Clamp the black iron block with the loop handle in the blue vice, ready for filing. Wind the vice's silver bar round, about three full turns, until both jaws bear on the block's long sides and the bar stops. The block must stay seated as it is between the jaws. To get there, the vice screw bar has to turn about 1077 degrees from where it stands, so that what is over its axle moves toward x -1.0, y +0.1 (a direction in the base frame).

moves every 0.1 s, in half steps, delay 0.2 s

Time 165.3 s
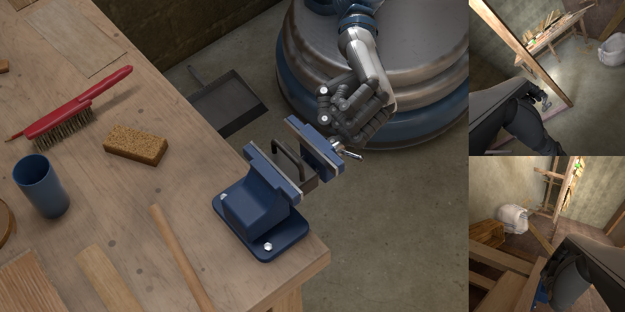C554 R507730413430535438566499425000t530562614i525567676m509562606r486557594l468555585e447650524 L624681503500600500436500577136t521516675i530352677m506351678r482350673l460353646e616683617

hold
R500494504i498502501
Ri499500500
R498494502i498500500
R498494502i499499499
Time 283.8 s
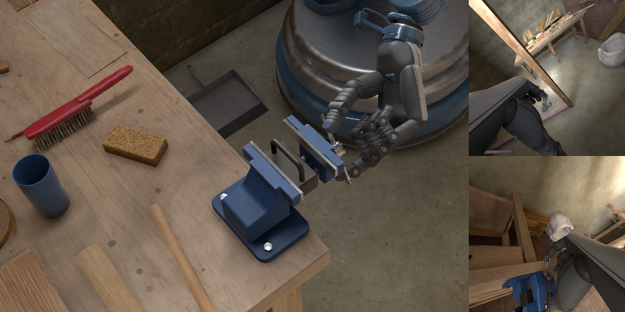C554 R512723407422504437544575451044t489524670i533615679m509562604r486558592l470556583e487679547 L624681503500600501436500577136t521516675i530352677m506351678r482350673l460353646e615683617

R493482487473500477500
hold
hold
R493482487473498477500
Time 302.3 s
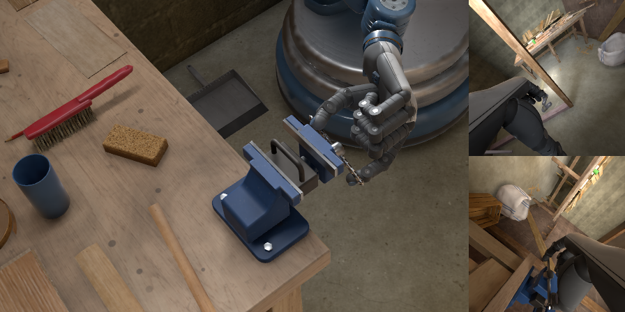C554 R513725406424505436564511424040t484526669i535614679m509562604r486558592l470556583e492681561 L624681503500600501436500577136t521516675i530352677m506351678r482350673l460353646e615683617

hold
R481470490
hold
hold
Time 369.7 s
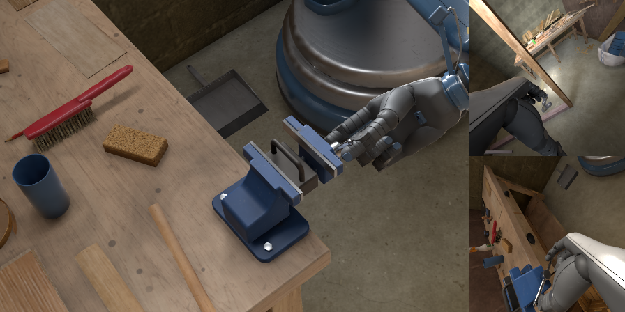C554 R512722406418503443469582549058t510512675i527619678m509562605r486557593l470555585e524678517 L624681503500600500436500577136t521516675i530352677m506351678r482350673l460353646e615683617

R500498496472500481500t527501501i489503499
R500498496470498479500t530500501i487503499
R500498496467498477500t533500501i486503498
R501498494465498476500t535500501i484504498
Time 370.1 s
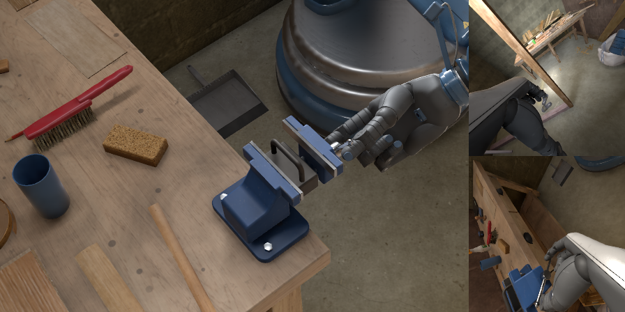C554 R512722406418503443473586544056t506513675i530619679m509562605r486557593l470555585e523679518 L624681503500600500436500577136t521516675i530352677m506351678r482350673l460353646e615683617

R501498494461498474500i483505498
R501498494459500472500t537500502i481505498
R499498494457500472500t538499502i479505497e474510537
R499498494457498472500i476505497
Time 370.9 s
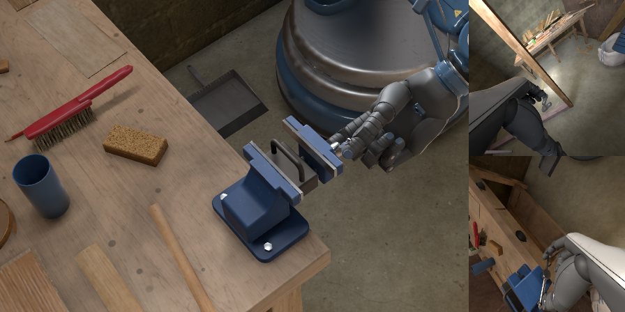C554 R512722405418504443482593531051t500518674i539618679m509562605r486557593l470555585e519680522 L624681503500600500436500577136t521516675i530352677m506351678r482350673l460353646e615683617

R494500499461500474500t542491502i466510496
R494502497465498478500t543489503i466513497
Rt543488503i465514496 L500498502
Rt544487503i465516496
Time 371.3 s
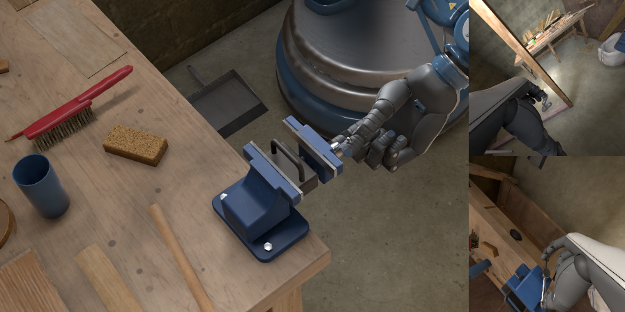C554 R513721405419503442488597523045t498521673i541613679m509562605r486557593l470555585e517680525 L624681503500600500436500577136t521516675i530352677m506351678r482350673l460353646e615683617

Rt544486502i465517495
R494500497t544485502i464518495
Ri464519495
R494500497469500477500t544484502i464520495
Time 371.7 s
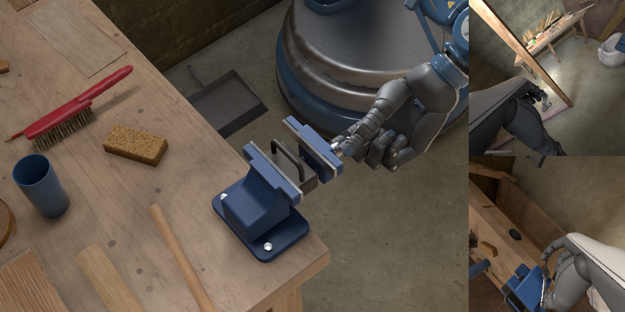C554 R513722405419503442488597522045t498521673i541614679m509562605r486557593l470555585e517681525 L624681503500600500436500577136t521516675i530352677m506351678r482350673l460353646e615683617

Rt544483502i464521494
R492500499467500477500t543481502i463522494
Rt543480502i463523494
Rt544479502i463524494
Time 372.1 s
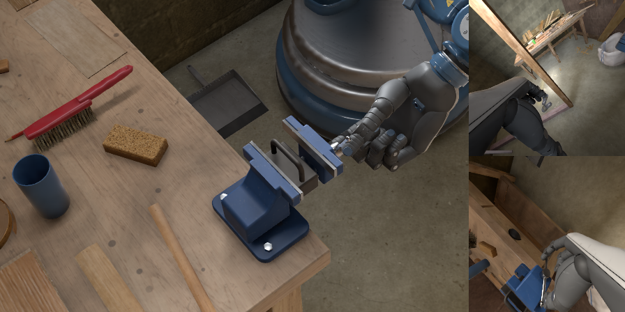C554 R513721405419503441489597521045t499521673i541614679m509562605r486557593l470555585e517681526 L624681503500600500436500577136t521516675i530352677m506351678r482350673l460353646e615683617

R492500499470502479500t544478502i463525493
R492500499469502477500t543477502i463526493
R492500497469500477500t542474502i463526493
R492500497469500477500t542473502i462527493
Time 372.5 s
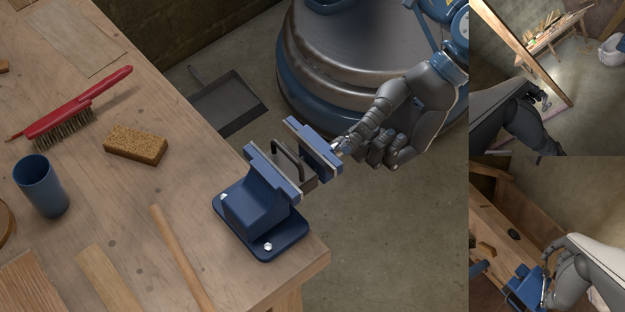C554 R513721405419503442489598519044t500523673i541615679m509562605r486557593l470555585e517681526 L625681503500600500436500577136t521516675i530352677m506351678r482350673l460353646e615683617

Rt542471501i462529492
R492500497469502477500t542470500 L498498502
Rt542469500i462530492
R492498497469502477500t543467499i462531491
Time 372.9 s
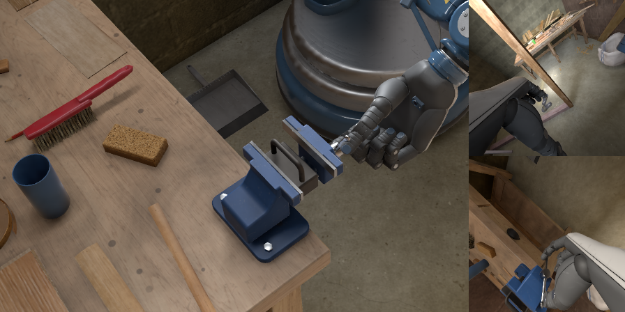C554 R513721405419503441490598517044t499523674i541615679m509562605r486557593l470555585e516681527 L625681503500600500436500577136t521516675i530352677m506351678r482350673l460353646e615683617

Rt543466499i461532491e475506527
R492498497471502477500t543465499i461533491e466502522
R490498497471502477500t543464498i461534490e462500518
R490498499469502477500t542463498i461535489e464500520
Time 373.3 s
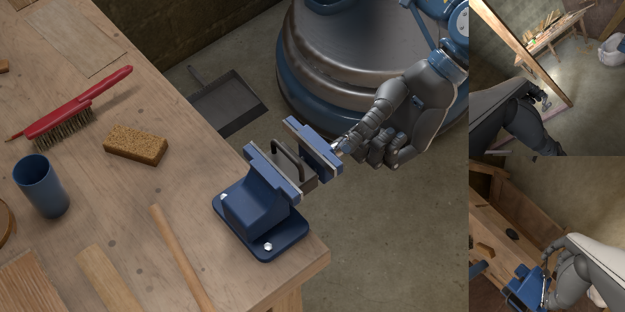C554 R513721406419502441491598516045t498522674i541614679m509562605r486557593l470555585e515681528 L624681503500600501436500577136t521516675i530352677m506351678r482350673l460353646e615683617

R490498497469502477500t542462498i461536489e470504523
R492496497t543461497i462538489
R492496497469502477500t543462498i462539489
Rt542464498i462539488
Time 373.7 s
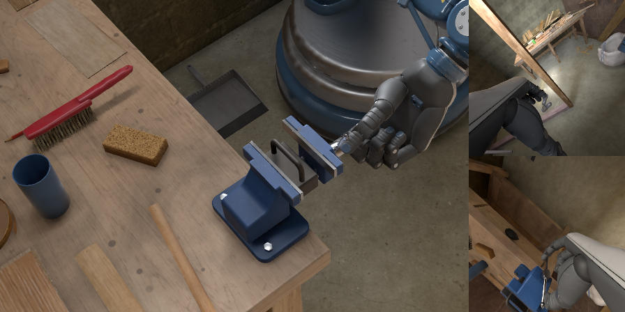C554 R513721406419502441492599515045t497522674i540614679m509562605r486557593l470555585e511680526 L624681503500600501436500577136t521516675i530352677m506351678r482350673l460353646e615683617

Rt542466498i462540488
R492498497471502477500t541468498
Rt540470499
R492498497471502477500t538472499
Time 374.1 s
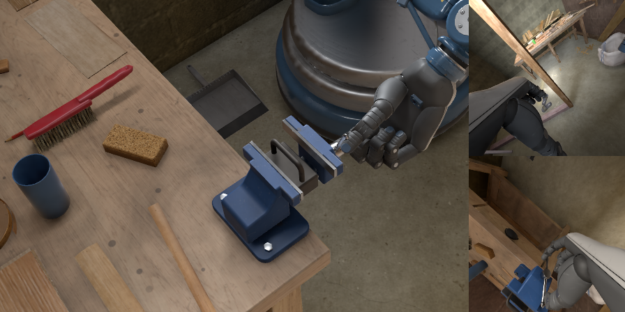C554 R513721406419502441493599514045t496522674i539615679m509562605r486557593l470555585e511681526 L624681503500600500436500577136t521516675i530352677m506351678r482350673l460353646e615683617

R492500497469502477500t537474500i462539488
Rt535474500
Rt533474501
Rt536473501
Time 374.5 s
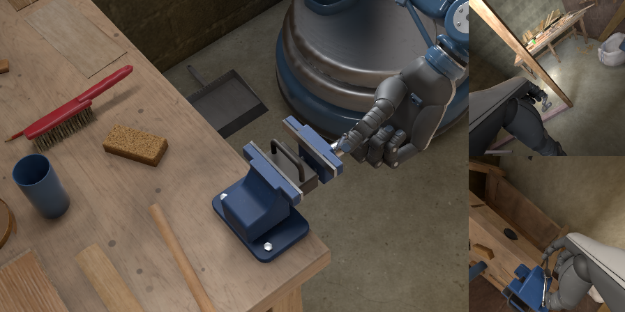C554 R512721406419503441494599513044t495524672i539617679m509562605r486557593l470555585e511681527 L624681503500600500436500577136t521516675i530352677m506351678r482350673l460353646e615683617

R494504497472500479500
Rt535473501
Rt533473501
R494504497472502481500t532474501
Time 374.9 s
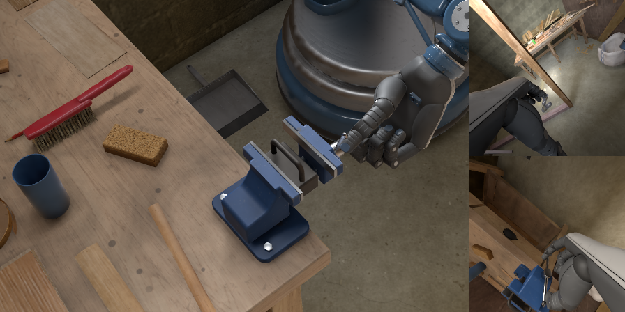C554 R512721406419504441495599512044t495524672i538618679m509562605r486557593l470555585e511681527 L624681503500600500436500577136t521516675i530352677m506351678r482350673l460353646e615683617

Rt530474501
R494502497470500481500t529474501
Rt523475501
Rt524475501
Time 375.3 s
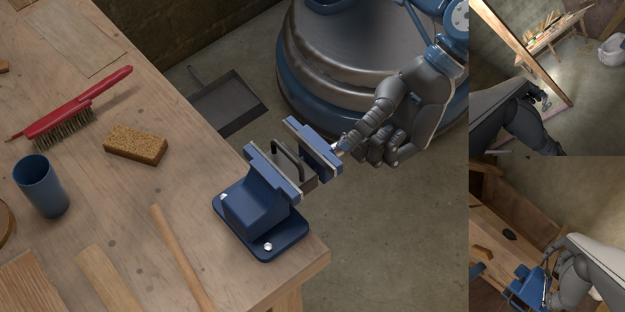C554 R512721406419504441496599512045t496524672i538618679m509562605r486557593l470555585e511681527 L624681503500600500436500577136t521516675i530352677m506351678r482350673l460353646e615683617

R494504497472502481500t528474501
Rt527474501
R494504497472500481500t528474501
Rt524475501
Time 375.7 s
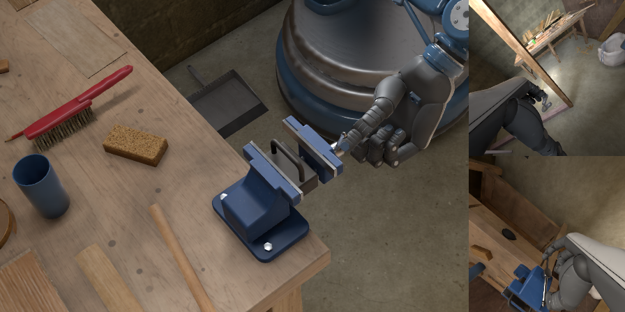C554 R512721406419504441497599511045t495524672i538618679m509562605r486557593l470555585e510681528 L624681503500600500436500577136t521516675i530352677m506351678r482350673l460353646e615683617

R494502497470500481500t527474501
R494502497470502481500t527475501
Rt523475501
Rt524475501
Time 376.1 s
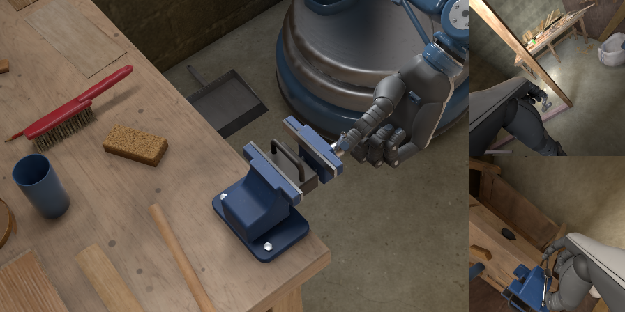C554 R512721406419504441497599510045t495524672i538618679m509562605r486557593l470555585e510681528 L624681503500600500436500577136t521516675i530352677m506351678r482350673l460353646e615683617

R494502497472500481500t527475501
Rt528474501
R494502497470500481500t523475501
Rt527475501
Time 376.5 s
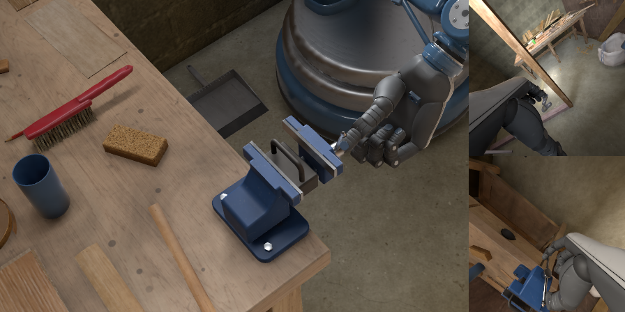C554 R512721406419504441498600509045t496524672i538618679m509562605r486557593l470555585e510681528 L624681503500600500436500577136t521516675i530352677m506351678r482350673l460353646e615683617

hold
R494502497472502481500t523475501
Rt524475501
R496502496470500481500t527475501
Rt528475501
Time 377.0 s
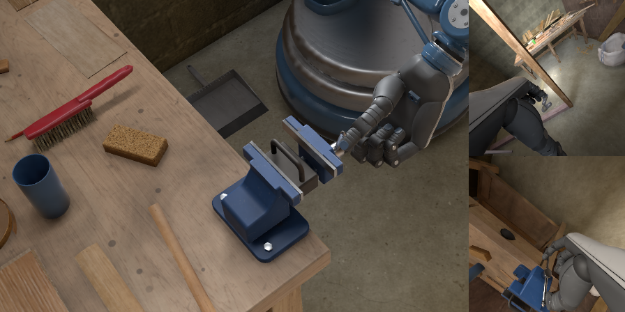C554 R512721406419504441498600509045t495524672i537618679m509562605r486557593l470555585e510681529 L624681503500600500436500577136t521516675i530352677m506351678r482350673l460353646e615683617

Rt524476501
Rt527475502
R494504497470502481500t527475501
Rt523476501
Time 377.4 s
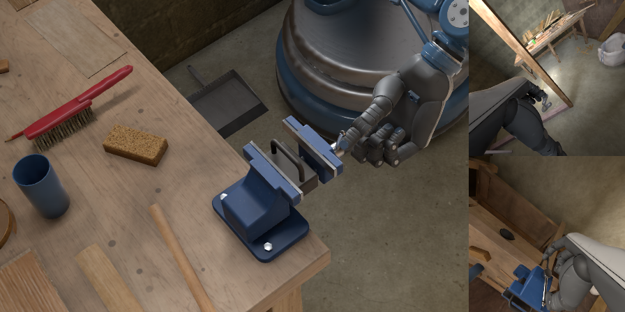C554 R512721406419504441499600508045t496524671i537618679m509562605r486557593l470555585e509681529 L624681503500600500436500577136t521516675i530352677m506351678r482350673l460353646e615683617

R494502497472500481500t524475501
Rt527476501
R496502496472500481500t528475502
Rt523476501
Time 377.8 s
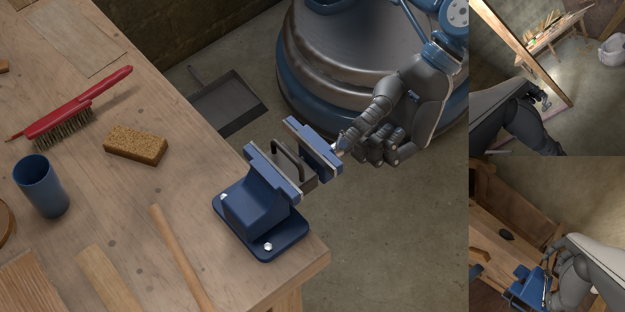C554 R512721406419504441500600507045t496524671i537618679m509562605r486557593l470555585e509681529 L624681503500600500436500577136t521516675i530352677m506351678r482350673l460353646e615683617

R496504496470502481500t527475502i464536488
Rt527475501
R496502496472500481500t523476501
Rt524476501
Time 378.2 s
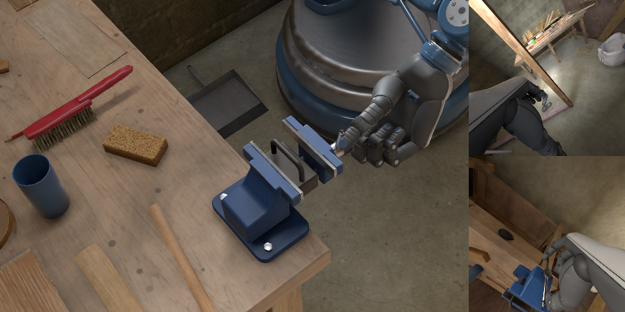C554 R512721406419503441500600506045t495523672i537618679m509562605r486557593l470555585e509681529 L624681503500600500436500577136t521516675i530352677m506351678r482350673l460353646e615683617

R496502496472500481500t527476501
Rt528475502
R496502496472502481500t523476501
Rt527476502
R496502496472500481500t527475501
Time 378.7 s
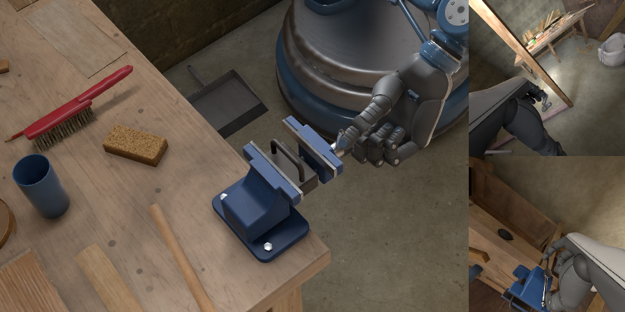C554 R512721406419504441501600505045t496524671i537618679m509562605r486557593l470555585e509681530 L624681503500600500436500577136t521516675i530352677m506351678r482350673l460353646e615683617

Rt523476501
Rt524476501
Rt527476501
Rt528476501
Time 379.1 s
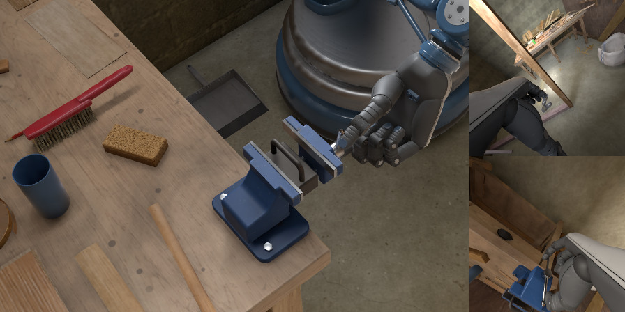C554 R512721406419504441501600504045t496523671i536618679m509562605r486557593l470555585e509681530 L624681503500600500436500577136t521516675i530352677m506351678r482350673l460353646e615683617

Rt523476501
R496502496472500481500t526475502i465535488
Rt523477501
R496502496470502481500t526476501
Rt528476501
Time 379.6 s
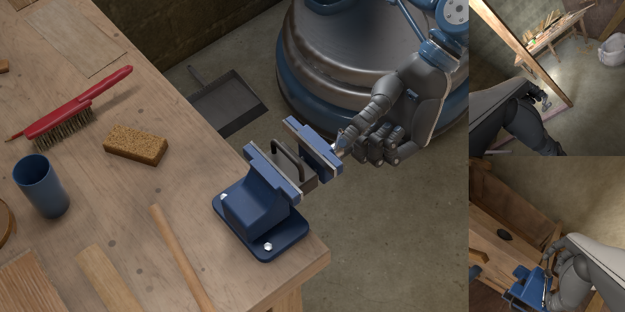C554 R512721406420504441502600504046t496523671i535618679m509562605r486557593l470555585e509681530 L624681503500600500436500577136t521516675i530352677m506351678r482350673l460353646e615683617

R496500496470500479500t524477501
Rt527477501
Rt523476501
R496500496470502479500t527476502
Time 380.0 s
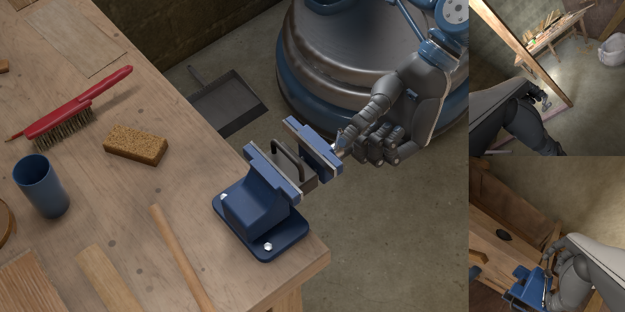C554 R512721406420504441503600503046t496523671i535618679m509562605r486557593l470555585e508681531 L624681503500600500436500577136t521516675i530352677m506351678r482350673l460353646e615683617

Rt528475502
R496500496470500479500t524476502
R496500496470500479500t527476502
R496498496470502479500t527476501
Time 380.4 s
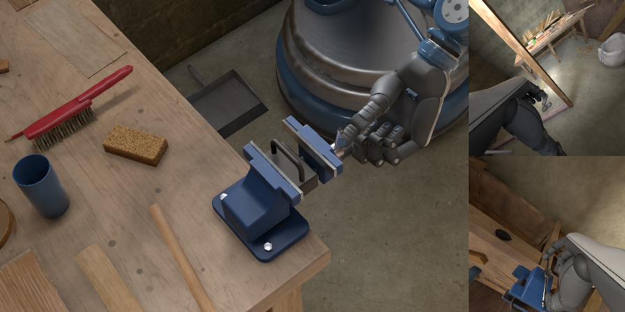C554 R512721406419504441503600502046t496523671i535618679m509562605r486557593l470555585e508681531 L624681503500600500436500577136t521516675i530352677m506351678r482350673l460353646e615683617

R496498496470502479500t523476501
R494500497468500479500t524476501
R494500499t527476501
R494498497470502479500t528475501
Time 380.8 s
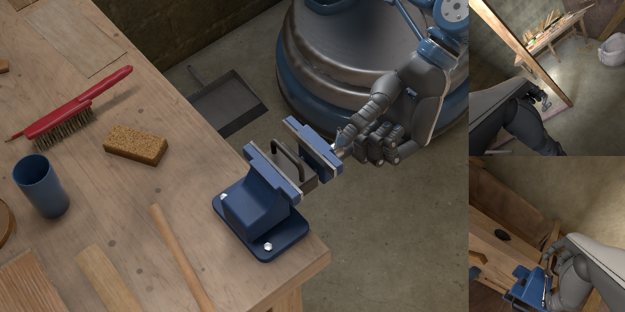C554 R512721406419503441504600500045t496524671i536619679m509562605r486557593l470555585e508682532 L624681503500600500436500577136t521516675i530352677m506351678r482350673l460353646e615683617

R494500499467502477500t524476501
R494500499t527475502
Rt527474502
Rt523475502
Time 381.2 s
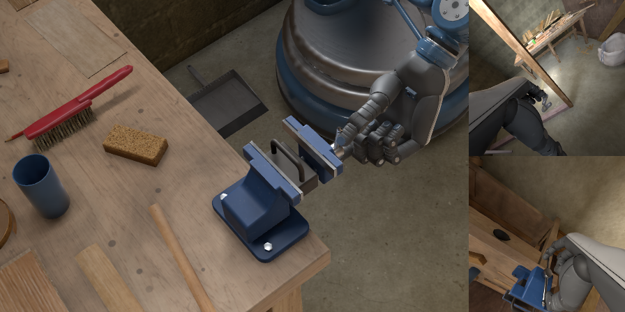C554 R512721406420504441505600499045t495524671i536619679m509562605r486557593l470555585e508682532 L624681503500600500436500577136t521516675i530352677m506351678r482350673l460353646e615683617

R494498499467502477500t524475501
Rt527475501
Rt528475501
R494500499470500479500t524476501
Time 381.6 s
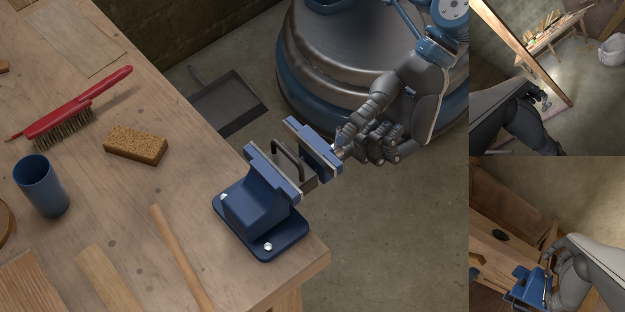C554 R512721406420503441506600497045t495524671i536620679m509562605r486557593l470555585e507682533 L624681503500600501436500577136t521516675i530352677m506351678r482350673l460353646e615683617

hold
R494500499470502479500t528475502
R494500499470502479500t527474502
R494500499470502479500t523476502
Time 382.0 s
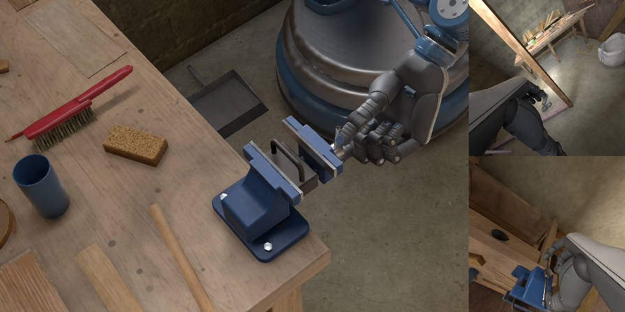C554 R512721406420504440507600497045t496525671i534620679m509562605r486557593l470555585e507682533 L624681503500600500436500577136t521516675i530352677m506351678r482350673l460353646e615683617

Rt524475502
R494498499470500479500t527475502
R494500499470500479500
hold
